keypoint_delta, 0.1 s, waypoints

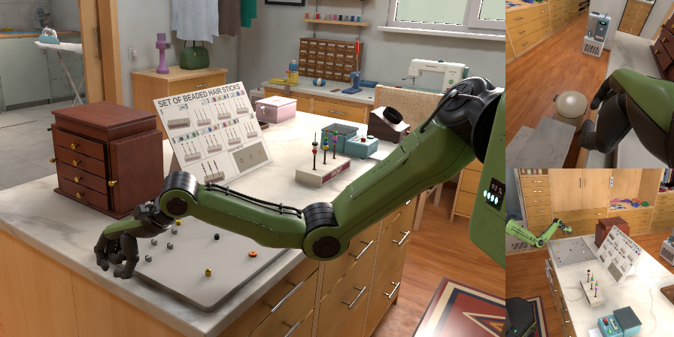R -254 521 743, -22 93 -30, -80 0 60, 11, tips 18 29 106, 17 65 108, 7 44 74, -10 41 66. Base. Camera 551, 1 36 93, 100 -4 0

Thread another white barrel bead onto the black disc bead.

R500500500496500502504500497t500500500i500500500m500500500r500500500 B500500500
